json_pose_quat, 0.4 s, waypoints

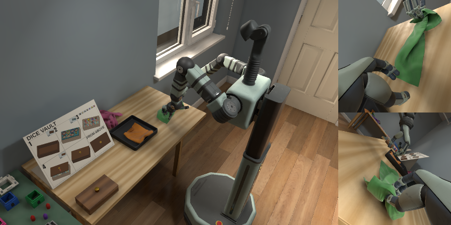R 529 -135 39, 1 39 -92, 6 92 39, 0, tips 13 35 103, 18 48 105, 3 47 104, -10 44 102. L 471 99 76, 4 -1 -100, -90 44 -4, 37, tips 13 -15 104, 20 -64 105, 6 -64 105, -8 -34 56. Base. Camera -263 1276 1194, 41 -67 -62, -82 -57 8
{"right": {"position": [0.529, -0.135, 0.039], "rotation": [0.000, 0.030, 0.980, 0.199], "gripper": 0.000, "thumb": [0.013, 0.035, 0.103], "index": [0.018, 0.048, 0.105], "middle": [0.003, 0.047, 0.104], "ring": [-0.010, 0.044, 0.102]}, "left": {"position": [0.471, 0.099, 0.076], "rotation": [0.013, -0.528, 0.849, -0.016], "gripper": 0.037, "thumb": [0.013, -0.015, 0.104], "index": [0.020, -0.064, 0.105], "middle": [0.006, -0.064, 0.105], "ring": [-0.008, -0.034, 0.056]}, "base": [0.000, 0.000, 0.000]}

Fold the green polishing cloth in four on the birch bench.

{"right": {"position": [0.529, -0.137, 0.037], "rotation": [0.001, 0.029, 0.980, 0.198], "thumb": [0.014, 0.046, 0.098], "index": [0.018, 0.040, 0.102], "middle": [0.003, 0.044, 0.103]}, "left": {"position": [0.470, 0.095, 0.074], "rotation": [0.013, -0.530, 0.848, -0.015], "thumb": [0.013, -0.016, 0.104], "index": [0.020, -0.065, 0.105], "middle": [0.005, -0.065, 0.105]}}
